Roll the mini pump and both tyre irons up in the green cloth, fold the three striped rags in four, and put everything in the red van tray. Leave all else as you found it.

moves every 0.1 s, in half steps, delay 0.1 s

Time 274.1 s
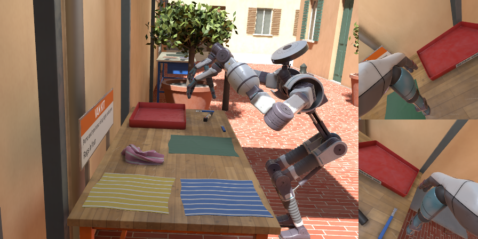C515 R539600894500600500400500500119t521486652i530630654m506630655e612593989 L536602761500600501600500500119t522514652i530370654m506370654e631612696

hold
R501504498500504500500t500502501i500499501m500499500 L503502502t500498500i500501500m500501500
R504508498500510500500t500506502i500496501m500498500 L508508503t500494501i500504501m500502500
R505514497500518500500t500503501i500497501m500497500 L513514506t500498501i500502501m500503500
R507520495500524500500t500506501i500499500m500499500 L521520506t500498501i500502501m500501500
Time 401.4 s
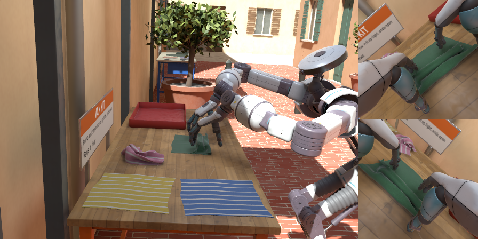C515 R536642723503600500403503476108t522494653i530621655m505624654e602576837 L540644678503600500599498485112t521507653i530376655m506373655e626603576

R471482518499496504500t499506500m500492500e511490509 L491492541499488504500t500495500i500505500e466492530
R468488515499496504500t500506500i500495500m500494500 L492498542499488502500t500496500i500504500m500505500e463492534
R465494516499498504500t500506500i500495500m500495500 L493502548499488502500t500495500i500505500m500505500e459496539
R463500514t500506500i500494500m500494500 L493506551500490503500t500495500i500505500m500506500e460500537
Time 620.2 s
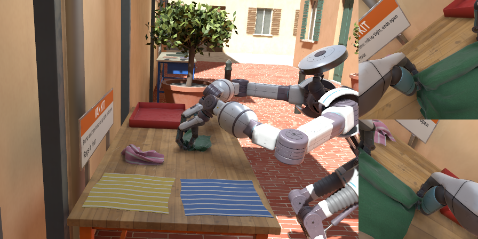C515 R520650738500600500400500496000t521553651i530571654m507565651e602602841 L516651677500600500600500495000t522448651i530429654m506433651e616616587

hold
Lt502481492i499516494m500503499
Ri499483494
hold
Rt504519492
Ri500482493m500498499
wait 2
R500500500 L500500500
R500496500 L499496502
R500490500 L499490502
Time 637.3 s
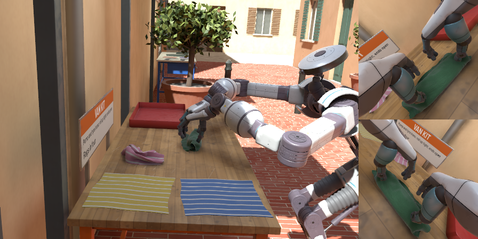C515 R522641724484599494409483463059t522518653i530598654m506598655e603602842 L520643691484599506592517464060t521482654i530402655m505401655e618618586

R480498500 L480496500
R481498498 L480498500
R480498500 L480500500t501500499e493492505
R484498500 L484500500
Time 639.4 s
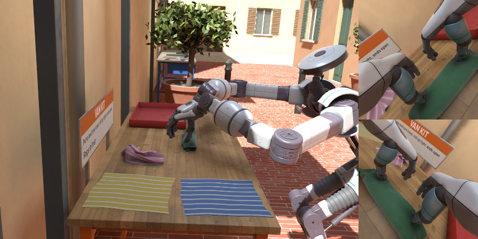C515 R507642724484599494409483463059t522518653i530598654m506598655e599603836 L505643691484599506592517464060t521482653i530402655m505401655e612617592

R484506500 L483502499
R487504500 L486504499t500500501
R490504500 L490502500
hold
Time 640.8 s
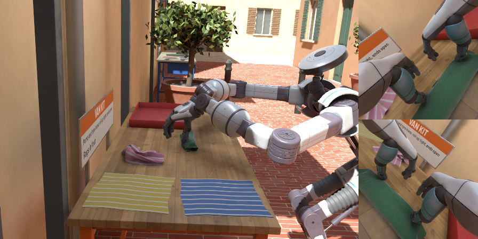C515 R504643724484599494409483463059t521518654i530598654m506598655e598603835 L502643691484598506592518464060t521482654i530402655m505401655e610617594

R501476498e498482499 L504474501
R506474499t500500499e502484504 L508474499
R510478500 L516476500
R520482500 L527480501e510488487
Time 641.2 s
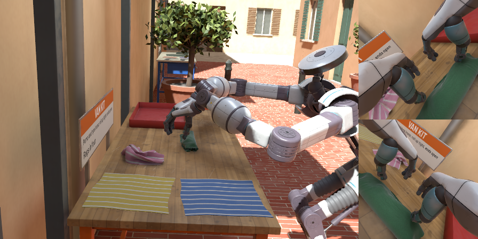C515 R505637724484598494409483463059t521518653i530598654m506598655e598600835 L504638691484598506592518464060t521482654i530402655m505401655e610615593

R533484500 L540484501e515486481
R540488501 L546490500
R541498499 L546496500
R537504501 L541502499
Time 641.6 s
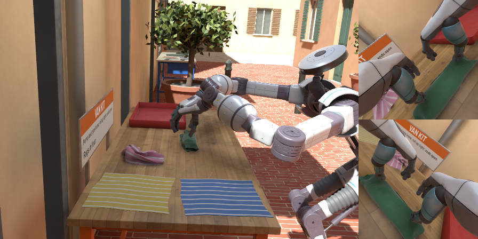C515 R513635724484598494409482463059t521518653i530598654m506598655e600599839 L514635691483598506591518464060t521482654i530402655m505401655e614614589

R536508500 L541510499
R533510500 L537512501
R526510500 L527510501
R516508500 L517506501
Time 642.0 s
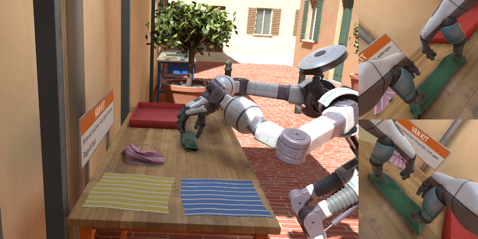C515 R520637724484598494409482463059t521518653i530598654m506598655e602600842 L521637691483598506591518464060t521482654i530402655m505401655e618615585

hold
L500502500
R500500500
hold
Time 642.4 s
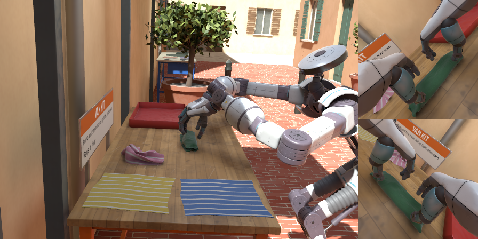C515 R521638724484599494409483463059t521518653i530598654m506598655e602600842 L522638691484598506592518464060t521482654i530402655m505401655e618616585

R500504500 L500502500
R500510500e500498500 L500510500
R500518500e500502500 L500518500
R500522500e502508501 L498522499e502502497
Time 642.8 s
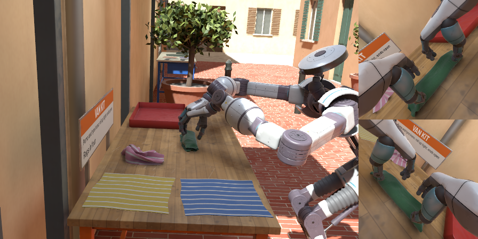C515 R521640724484599494409483463059t521518653i530598654m506598655e603601842 L522640691484598506592517464060t521482654i530402655m505401655e618617585

R498524499 L497524500
R497520500 L494522501
R497516500 L494518501
R497512500 L493512499
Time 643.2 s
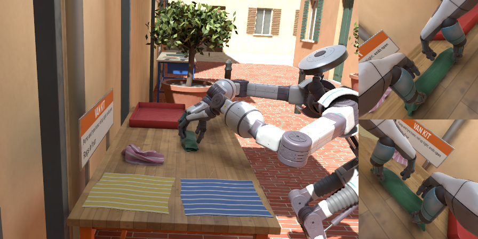C515 R520644724484599494409483463059t521518653i530598654m506598655e603603842 L521644691484598506592517464060t521482654i530402655m505401655e618618585

R496506499 L493506499
R493500499 L491502498
R490496500 L487496500
R484494500 L484494500
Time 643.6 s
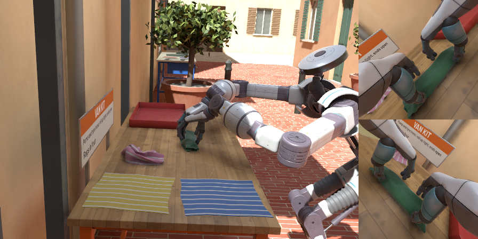C515 R519645724484599494409483463059t521518653i530598654m506598655e602603841 L519645691484598506592517464060t521482654i530402655m505401655e618618586

R479492501 L482492501
R477492500 L479492501
R479494501 L478494498
R482496501 L480496500
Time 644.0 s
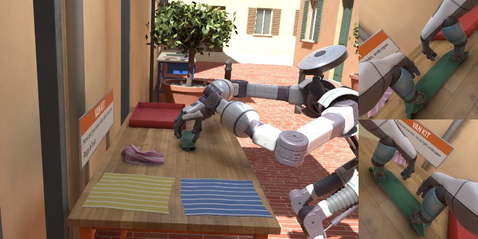C515 R514643724484599494409483463059t521518653i530598654m506598655e601603839 L515643691484598506592517464061t521483654i530402655m505401655e616618588

R483498499e497494495 L482498501t500499499
R480498500e497492495 L482498501
R480498500 L481498498
R480500500 L480498500
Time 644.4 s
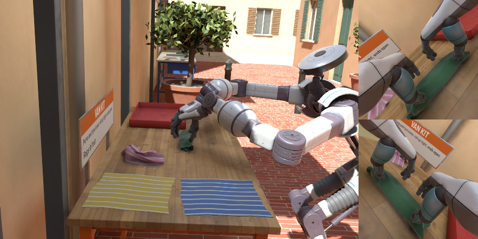C515 R510642724484599494409483463059t521518653i530598654m506598655e600602838 L511643691484598506592517464060t521482653i530402655m505401655e614617590

R480500500 L480500500
R482500501 L480500500
R482500501 L482500501
R482502501 L482500501t500500501e492492507
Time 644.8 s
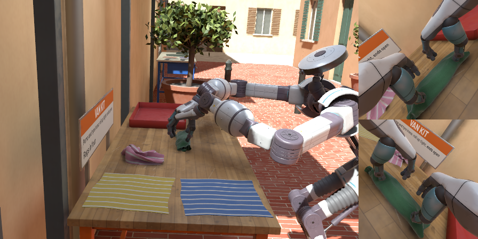C515 R506642724484599494409483463059t521518653i530598654m506598655e599602836 L506642691484599506592517464060t521482653i530402655m505401655e612618592

R480502500 L480502500
R480502500 L480504500
R483504499t500500501 L483506499
R487504500 L487506500
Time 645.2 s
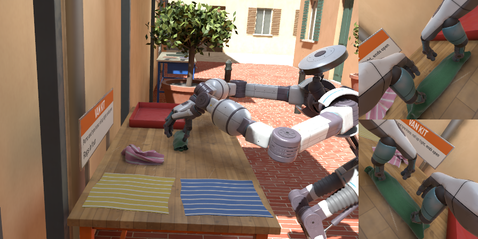C515 R502643724484599494409483463060t521518653i530598654m506598655e598603834 L503642691484599506592517464061t521483654i530402655m505401655e610616594

R492504501 L491506498
Rt500501500 L496506499
R498502499
hold
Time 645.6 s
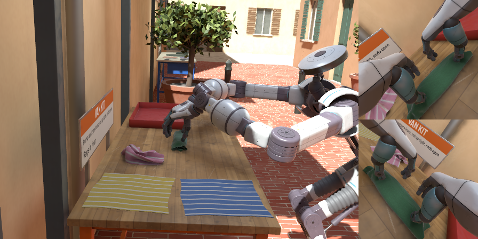C515 R501643724484599494409483463059t521518654i530598654m506598655e597603833 L501642691484599506592517464061t522483654i530402655m505401655e610616594

Lt499499499
Rt500501499
hold
R497502500t500500499 Lt500499500
hold
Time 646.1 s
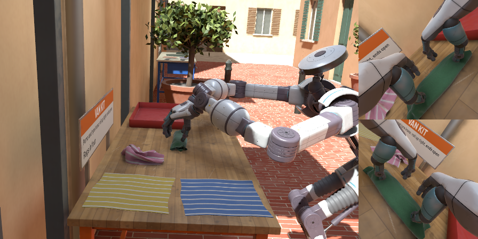C515 R501643724484599494409483463059t522518653i530598654m506598655e597603833 L501642691484598506592517464060t521482653i530402655m505401655e610617594

hold
hold
R500496500 L500502500
R500490500 L500496500
R497480500e500484500 L500488500t500500501
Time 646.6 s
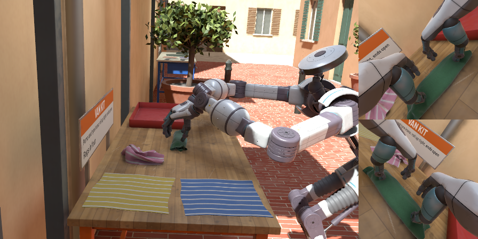C515 R501642724484599494409483463059t522518653i530598654m506598655e597603833 L501642691484598506592517464059t521481653i530402655m505401655e610616594

R500474500e500480500 L502480501
R503472500500502500500e500482500 L502476501t500501500
R503472502500504497500 L502476501
R505472507501510496500 L503474500500494497500
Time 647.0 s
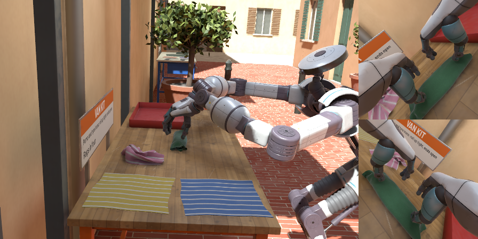C515 R501636724485599494408483464059t522518653i530598654m506598655e597599833 L502637691484598506592518464060t521482653i530402655m505401655e609614594

R511472511502514494500m500499499 L508472499499486494500t500499500i500501500
R522470520502516494500i500499500 L517472501498484493500t500499500m500501500
R531468529502516494500t500501501m500499500 L527470498498484493500
R537470537502516494500t500503500i500498500 L537468498498482493500
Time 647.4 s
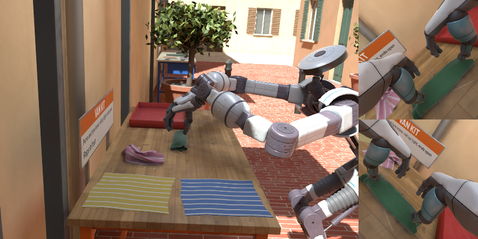C515 R506630729488599497404488475058t522518653i530597654m506597654e598595835 L505631691488599504596513474059t521481653i530402655m505402655e608611595

R542470543502516494500t500501500i500499500e521474532 L545468497498482493500t500499500i500501500m500501500e502474494
R550470550501514493500e526472538 L551466497498484493500e505472491
R556470555501514493500t499500500 L557464496498484493500i500501500m500502500e505472491
R561470561503516492500 L562466498498484493500t500497500i500503500
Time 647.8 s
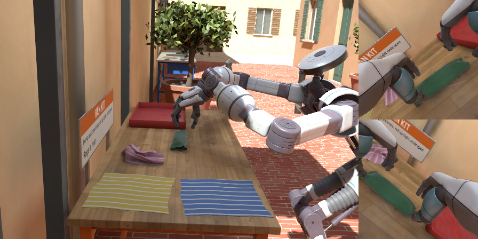C515 R517623739492600498401492486056t522520653i530596654m506596654e604590844 L516624690492600502599508487057t521481653i530403655m505403655e609606593

R563470562503516492500 L565466498498484493500t500499500i500501500
R553474552502512494500 L557472496498486493500
R539482538502508494500 L541478497499492494500
R518492519501504496500 L520490498501496496500
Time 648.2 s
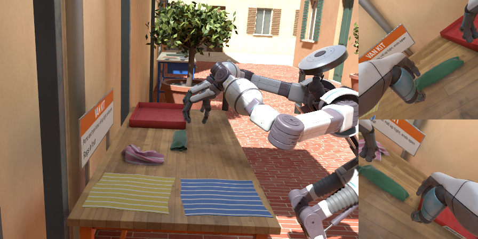C515 R529618751495600500400495496056t521520653i530596654m506596654e611587852 L529618689495600500600505496055t521480653i530404655m505404655e610602592

R503498505 L504500498500498497500
hold
hold
hold
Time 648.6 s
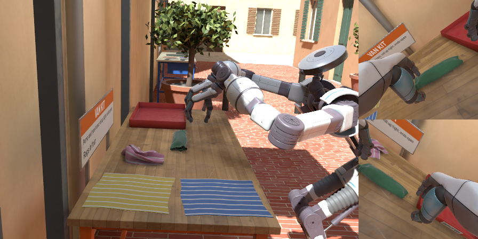C515 R529618751496600500400496496056t521520653i530596654m506596654e611587853 L529618689496600500600504497055t521480653i530404655m505404655e610602592

hold
L502498501
R500500500
hold
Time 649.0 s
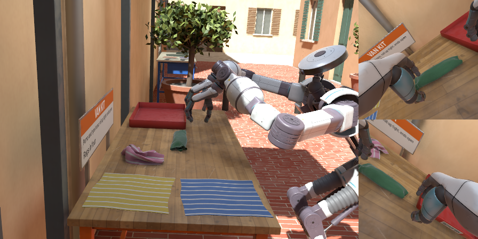C515 R529617751496600500400496496056t521520653i530596654m506596654e611587853 L529617689496600500600504497055t521480653i530404655m505404655e610602592

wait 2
B500502500
B500504500
R501500498 B499506500
B499509500
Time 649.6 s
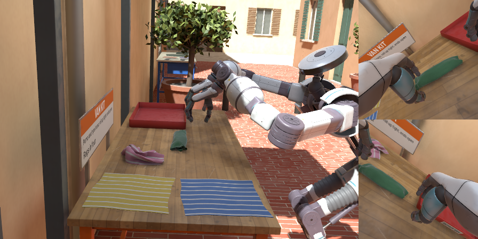C515 R529617751496600500400496496056t521520653i530596654m506596654e612587851 L529617688496600500600504497055t521480653i530404655m505404655e610602590

B499511500
B499512500
B499514500
B498516500
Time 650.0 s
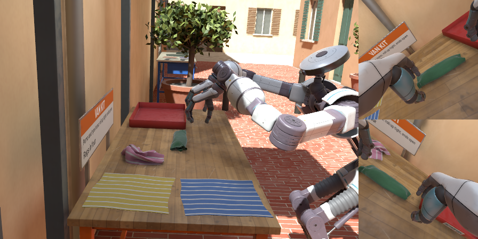C515 R530617745496600500400496496056t521520653i530596654m506596654e612587846 L530617683496600500600504497055t521480653i530404655m505404655e611602585

B498519500
B498521501
B498522501
B498523500
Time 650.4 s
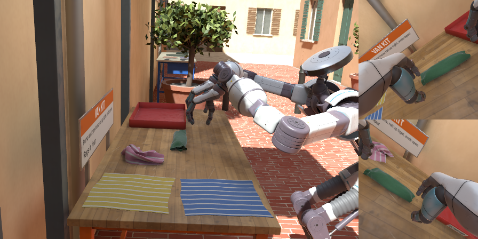C515 R531617737496600500400496496056t521520653i530596654m506596654e613587837 L531617674496600500600504497055t521480653i530404655m505404655e612602576

B498525500
B497527500
B497529500
B497530500
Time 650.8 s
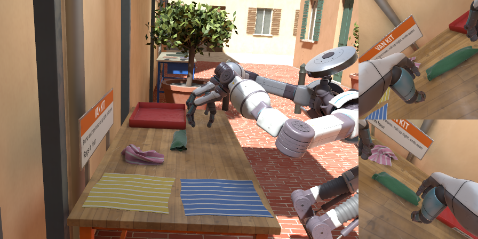C515 R532618726496600500400496496056t521520653i530596654m506596654e614587825 L532618663496600500600504497055t521480653i530404655m505404655e613602564

B497531501
B497533501
B497534500
B497535500
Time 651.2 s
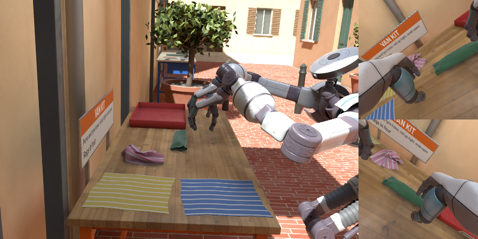C515 R533617711496600500400496496056t521520653i530596654m506596654e615587811 L533617649496600500600504498055t521480653i530404655m505404655e614602550

B496536500
B496537500
B496537500
B497538501
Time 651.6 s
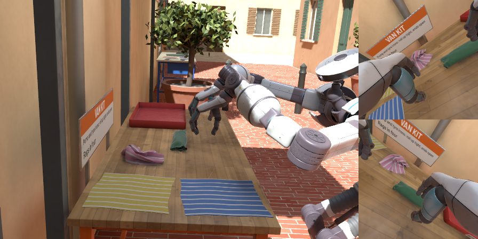C515 R535617695496600500400496496056t521520653i530596654m506596654e616587795 L535617633496600500600504498055t521480653i530404655m505404655e616602534

B497539501
B496540500
B496540500
B496540501
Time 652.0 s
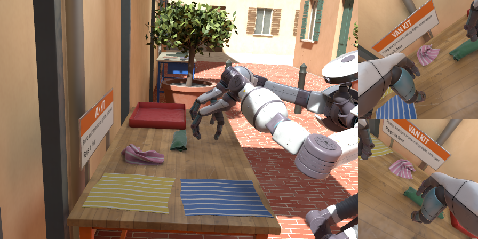C515 R536618677497600500400497496056t521520653i530596654m506596654e618587777 L536618615496600500600504498055t521480653i530404655m505404655e617602516

B496540501
B496540500
B496540500
B496540500
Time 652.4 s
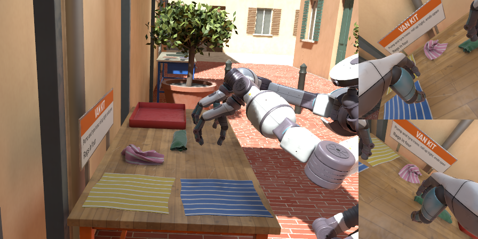C515 R538617659496600500400496496056t521520653i530596654m506596654e619587759 L538617597496600500600504498055t521480653i530404655m505404655e619602498

B496540501
B496539501
B497539500
B497538500
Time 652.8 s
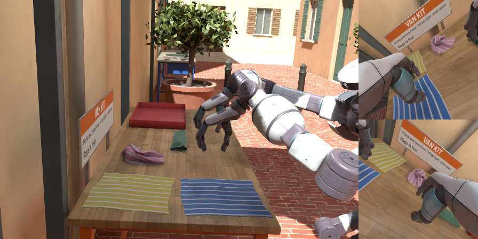C515 R539617642496600500400496495056t521520653i530596654m506596654e621587742 L540617579496600500600504498055t521480653i530404655m505404655e621602481

B496537500
B496536501
B497536500
B497535500
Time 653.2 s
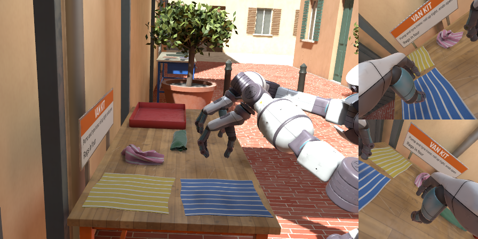C515 R541617625496600500400496495056t521520653i530596654m506596654e622587725 L542617563496600500600504498055t521480653i530404655m505404655e623602464

B497533500
B497532501
B497531501
B497529500
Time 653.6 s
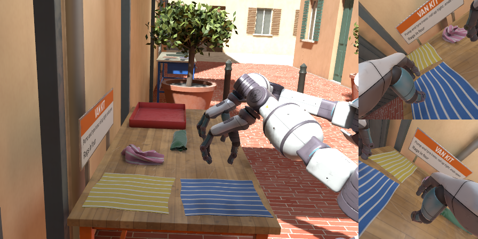C515 R542617610496600500400496495056t521520653i530596654m506596654e623587711 L543617548496600500600504498055t521480653i530404655m505404655e625602450

B497528500
B497526500
B498525500
B498523500
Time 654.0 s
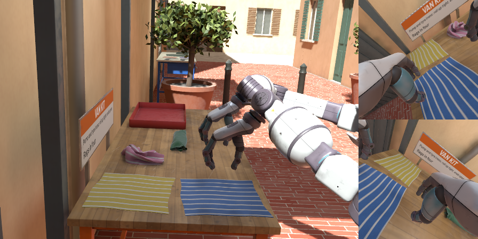C515 R544617598496600500400496495056t521520653i530596654m506596654e625587699 L544617536496600500600504498055t521480653i530404655m505404655e626602438

B498521500
B498519501
B498518501
B499516500
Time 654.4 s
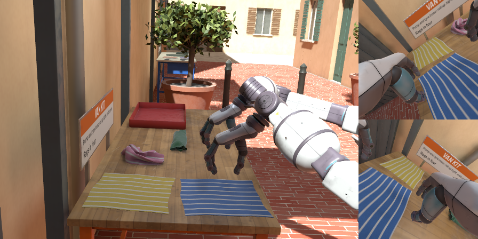C515 R544617589496600500400496495056t521520653i530596654m506596654e625587690 L545617527496600500600504498055t521480653i530404655m505404655e627602429

B499513500
B499511500
B499509500
B499508500
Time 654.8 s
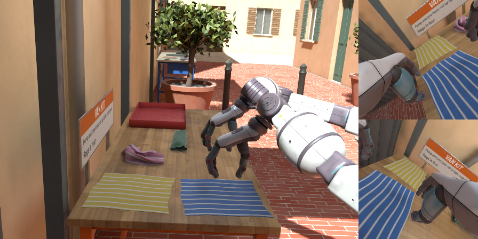C515 R545617583496600500400496495056t521520653i530596654m506596654e626587685 L545618521496600500600504498055t521480653i530404655m505404655e627602424

B499506500
hold
hold
hold
